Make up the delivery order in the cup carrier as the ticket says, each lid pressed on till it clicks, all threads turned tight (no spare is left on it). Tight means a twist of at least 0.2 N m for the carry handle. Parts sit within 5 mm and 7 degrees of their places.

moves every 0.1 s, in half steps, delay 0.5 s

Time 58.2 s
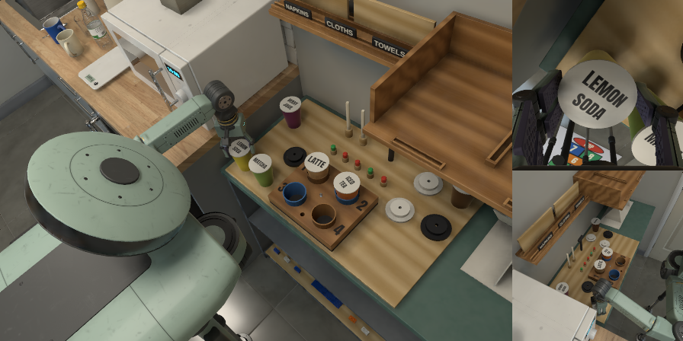C552 R433755464500600500599500486073e362705409

R504454498502500502500
R505426493504502504500
R513404487507504505500
R522398479507506507500
R534406466505506508500
R545422453503508506500
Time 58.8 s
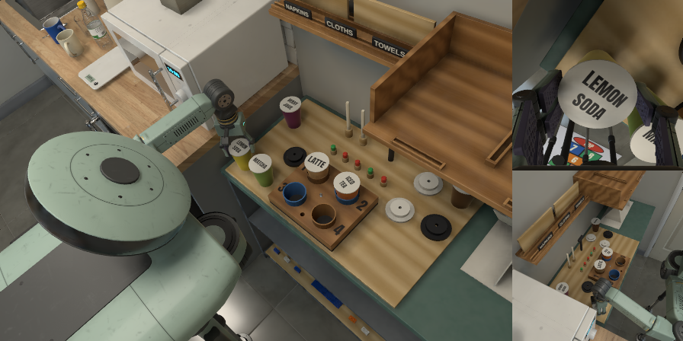C552 R433753464500600500599500486072e362704409

R558446439500508502500e522458502
R567470430498508498500e524478513
R572492425496508496500e523496524
R576504423496508496500e527498529
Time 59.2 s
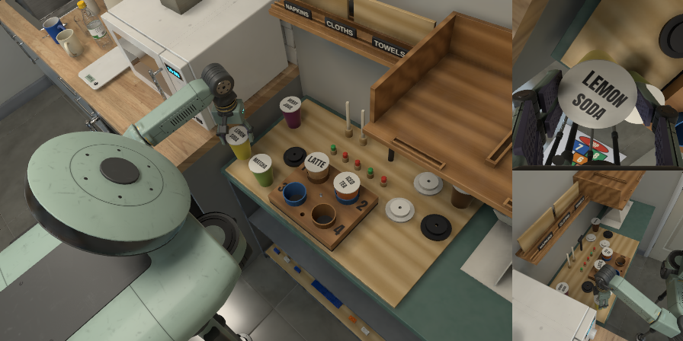C552 R437734460496600504598505483072e365694409

R576512421496508496500e532502535
R574516421495508494500e534504536
R572522423493506495500e538498534
R570524428493506495500e544490529
